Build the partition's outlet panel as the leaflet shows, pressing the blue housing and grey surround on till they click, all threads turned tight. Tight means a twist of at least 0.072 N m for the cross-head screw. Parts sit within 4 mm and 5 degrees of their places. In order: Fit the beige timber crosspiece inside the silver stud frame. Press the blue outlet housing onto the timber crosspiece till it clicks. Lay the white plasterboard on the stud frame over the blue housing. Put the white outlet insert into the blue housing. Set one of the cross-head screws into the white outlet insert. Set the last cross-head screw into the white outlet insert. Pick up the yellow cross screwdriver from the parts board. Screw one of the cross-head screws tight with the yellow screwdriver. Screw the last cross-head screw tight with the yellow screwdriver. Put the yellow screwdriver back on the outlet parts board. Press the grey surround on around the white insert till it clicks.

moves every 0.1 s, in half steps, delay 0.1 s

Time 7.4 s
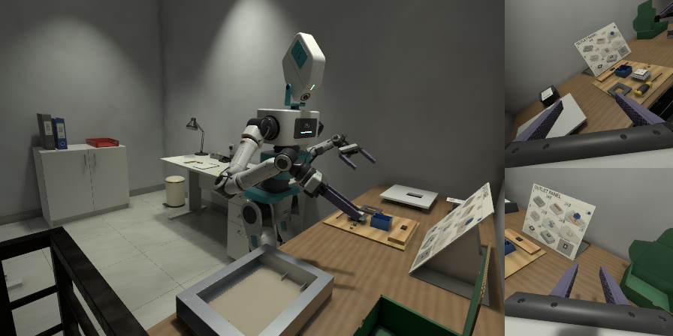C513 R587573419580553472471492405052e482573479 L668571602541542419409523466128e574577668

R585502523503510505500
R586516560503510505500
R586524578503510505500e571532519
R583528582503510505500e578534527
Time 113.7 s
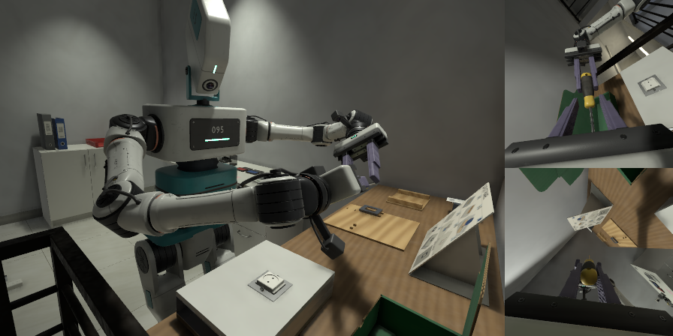C513 R560537375568511572437558551033e446547354 L565538381476548416437558552051e575523510

L518462568
L520460573
L514468553
L507486524
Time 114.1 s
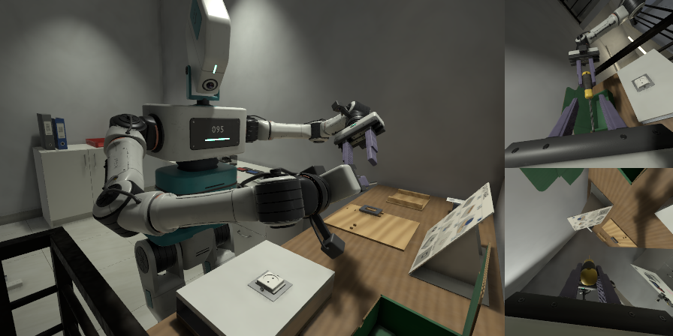C513 R560537375568511572437558551033e446547354 L569530395476548416437558551051e574520521

hold
hold
hold
L516500494
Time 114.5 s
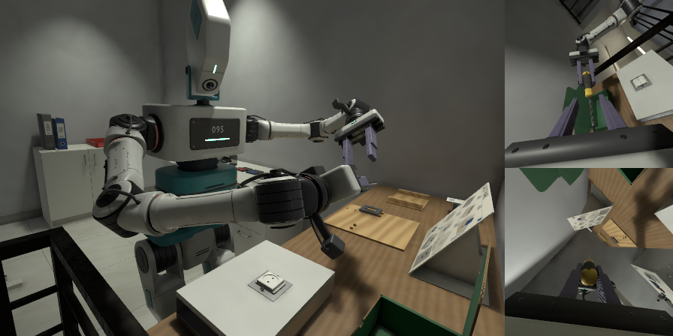C513 R560537375568511572437558551033e446547354 L570529396476548416437558552051e574520523

L534500486
L553500478
R498502500500498500500 L564500472
R488506505494494507500 L559500475
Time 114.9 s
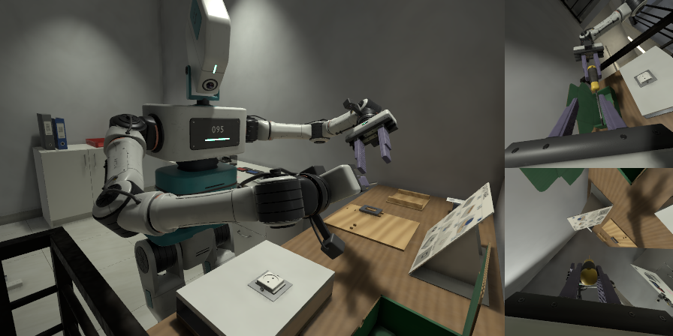C513 R559537375568511572436558551033e446547354 L579529393475548416437558552051e575520519

R480512514485488513500 L548500481
R474522524474478521500 L531500489
R471534534467472527500 L516498494
R471536536461472526500 L507498498
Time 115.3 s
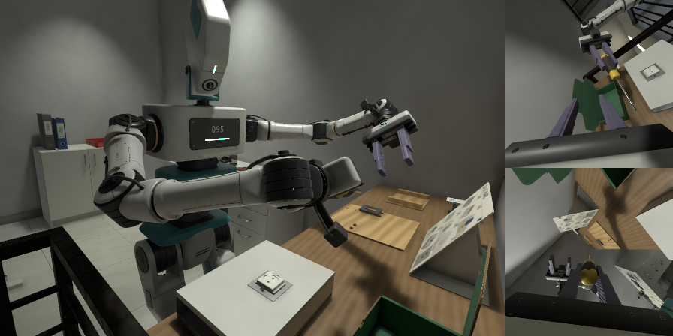C513 R555541379556530577424556534033e448541353 L588529389475548416437558552051e575521511

R467534533459470523500
R459530525458470521500 L500500500
R453524517458470521500
R450518513456472518500
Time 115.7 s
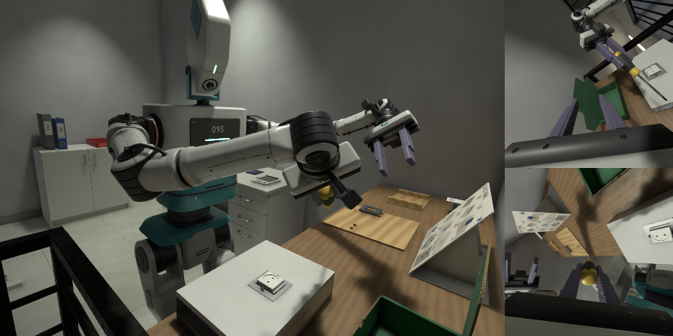C513 R547548385531562572411546498033e455529354 L588529389476548416437558552051e575520510

R451516509455472514500
R449516506456470512500
R452514503456470510500
R454510501455470506500
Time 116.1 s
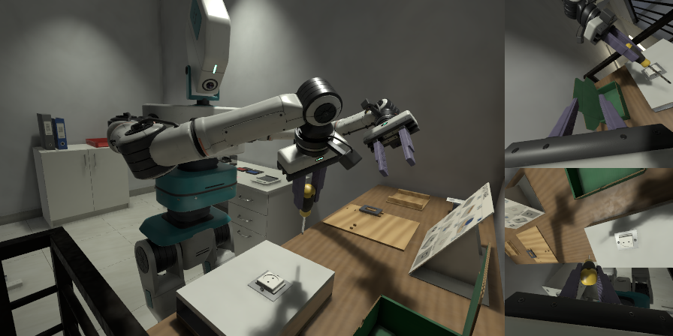C513 R535552387509586551411530465033e458519355 L588529389476548416437558552051e575520510

R457510500454470503500e494454501
R459514498454470501500e492454500 Le501492502
R464520497457472500500e490458500
R472530495464476497500e486466497
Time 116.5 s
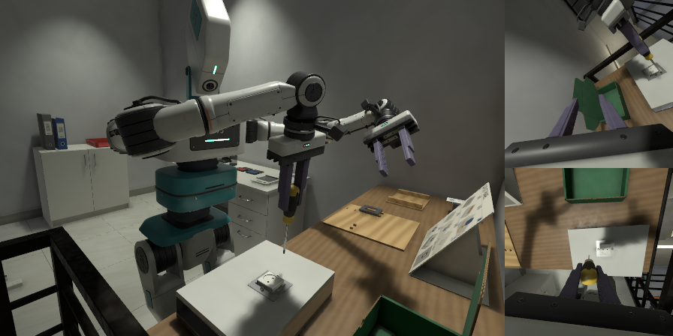C513 R526555387499598518422511438033e457510356 L588529389476548416437558552051e575520510

R483534496472474497500e492484498
R492524498486446497500e500498500
R500508500496414499500e502506500
R500500500500402500500
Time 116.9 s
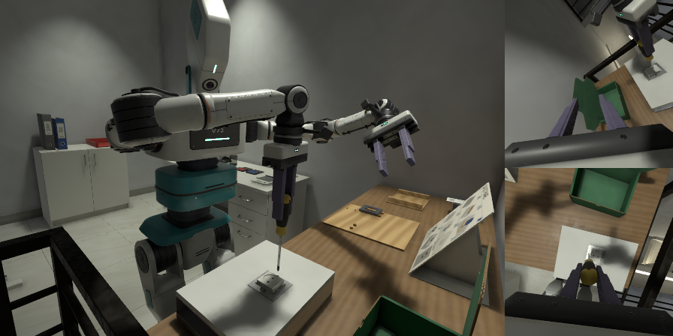C513 R523561386500600500449500414033e456506355 L588529389476548416437558552051e575519511

R500498500500398500500
R500498500500398500500
R500500500502398500500
R500500500500396500500
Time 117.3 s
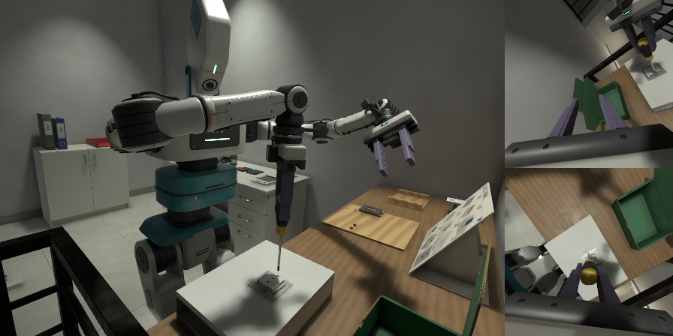C513 R523561386500600500524500403033e456508355 L588529389476548416437558552051e575519511

R500500500500396500500
R500500502500398500500e500498500
R500500500500398500500e498480501
R500498500500396500500
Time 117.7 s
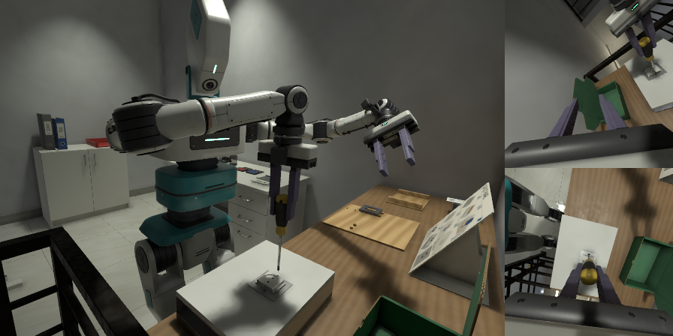C513 R523561386500600500586500449033e456509355 L588529389476548416437558552051e575519511

R500498500500396500500
R500500500500398500500
R500500500500398500500
R500500500500398500500
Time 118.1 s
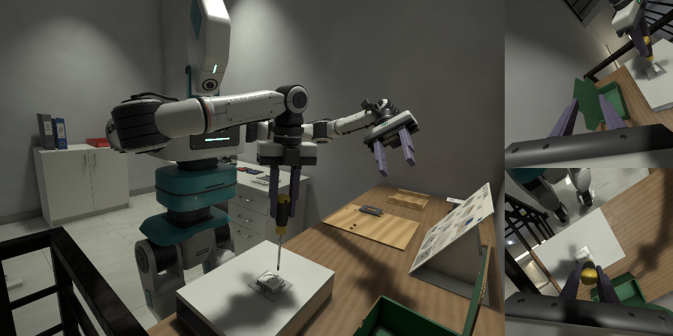C513 R523561386501600500597499526033e456508355 L588529389476548416437558552051e575519511

R500500500500396500500
R500500500500396500500e503494503
R500498500498398500500e498480501
R500498500498398500500
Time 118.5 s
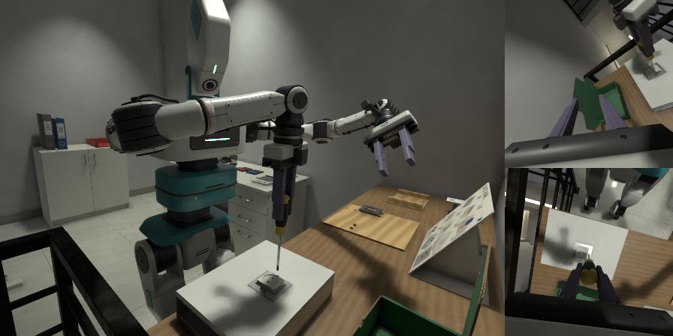C513 R523561386500600500549500587033e456509355 L588529389476548416437558552051e575519511

R500498500500404500500
R500500500500440500500
R500500500500480500500
hold
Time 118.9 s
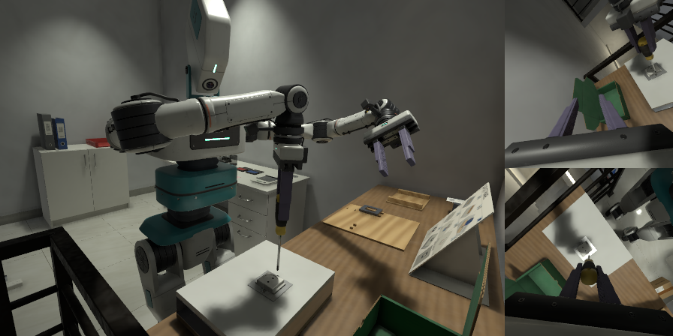C513 R523561386500600500495500600033e456509355 L588529389476548416437558552051e575519511

hold
hold
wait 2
R500508500
R502514499
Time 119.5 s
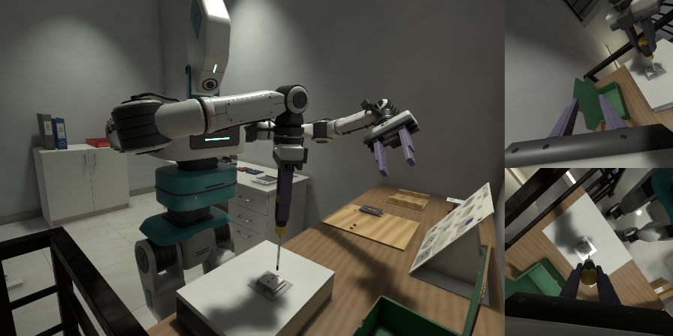C513 R523561386500600500495500600033e456509355 L588529389476548416437558552051e575519511

R500514498
R500510500
R500508500
R500508500
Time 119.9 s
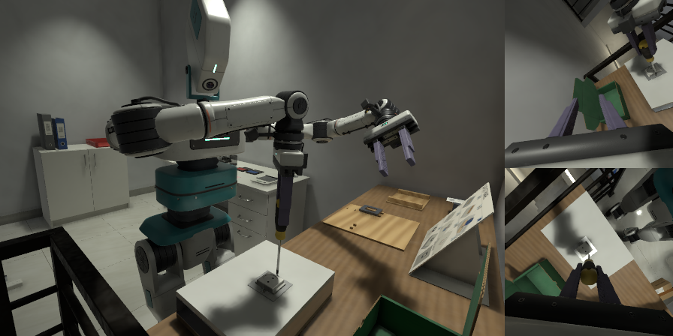C513 R523564386500600500495500600033e456510355 L588529389476548416437558552051e575519511

R500508500
R500508500500508500500
R500506500500550500500
R500506500500594500500e496494499
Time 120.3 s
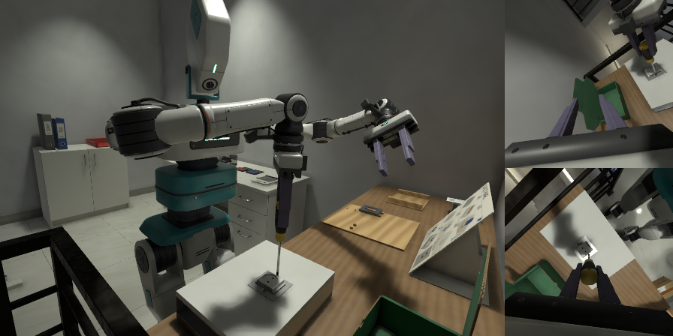C513 R523565386500600500503500600033e456511354 L588529389476548416437558552051e575519511

R500504498500612500500
R500504498502616500500
R499504498500616500500
R499504498500616500500
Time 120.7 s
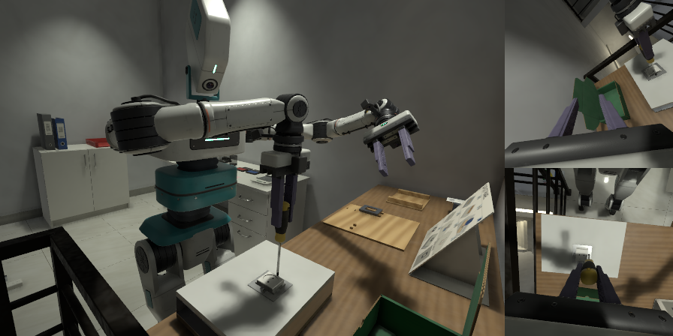C513 R523565386500600500577500564033e455509355 L588529389476548416437558552051e575519511

R499504498500618500500e494488499
R499504498500618500500
R498504500500618500500
R498504500500616500500
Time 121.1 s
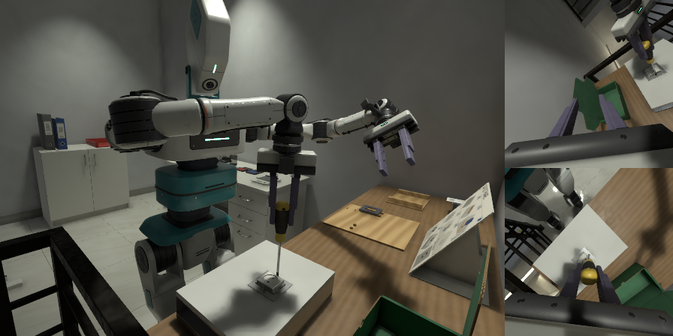C513 R523565386500600500598500480033e455507354 L588529389476548416437558552051e575519511

R498504500500616500500
R498504500500618500500
R500504500500618500500e496486501
R500504500500616500500
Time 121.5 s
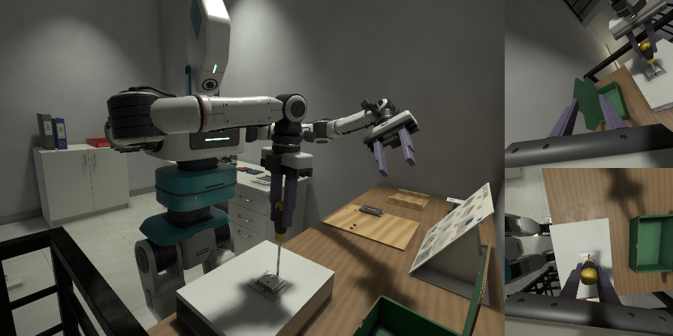C513 R522566386500600500546500411033e454506354 L588529389476548416437558552051e575519511

R500504500500616500500
R500504500500618500500
R500504500500618500500
R500504500500616500500e499482504
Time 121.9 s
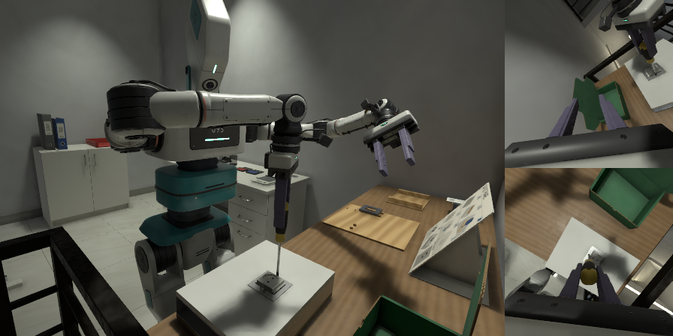C513 R522566386501600500459501409033e454503355 L588529389476548416437558552051e575519511

R500504500500616502500
R500504500500618502500
R500504500500618500500
R500504500500616500500
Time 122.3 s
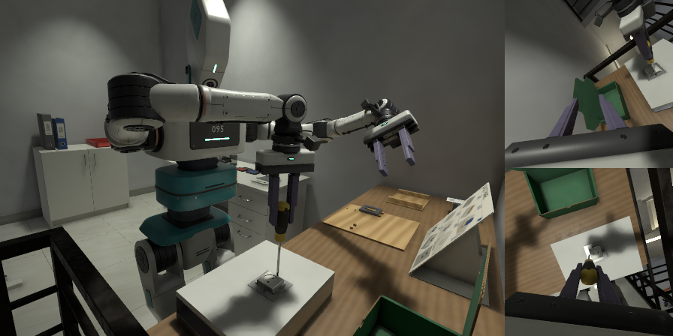C513 R523566386501600500403501474033e453499356 L588529389476548416437558552051e575519511

R500504498500616502500
R502504499501608502500
R500504500500568502500 L502500500
hold
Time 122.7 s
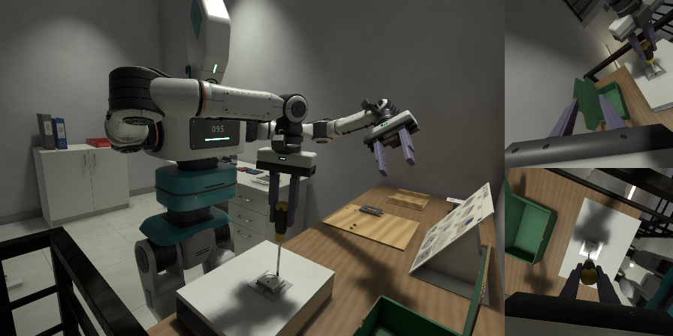C513 R523566386500600500415500553033e453496357 L588529389476548416437558552051e575519511

hold
R499504498500500500500
hold
hold
